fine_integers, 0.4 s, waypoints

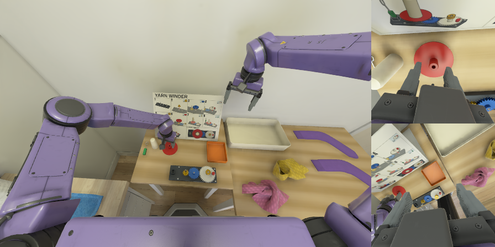R 521 -225 363, 0 0 -100, -42 -91 0, 94. L 493 101 53, 0 0 -100, -31 -95 0, 49. Base. Head 0 52. Camera 126 0 728, 62 0 -79, 0 -100 0
52077,-22457,36305,30673,-6714,11,9400,49330,10149,5302,31008,-4976,57,4851,0,0,0,-13,9068

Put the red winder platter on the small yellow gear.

52042,-22491,36327,30674,-6713,13,9400,49327,10033,4180,31021,-4976,79,4151,-1,0,1,-6,9069
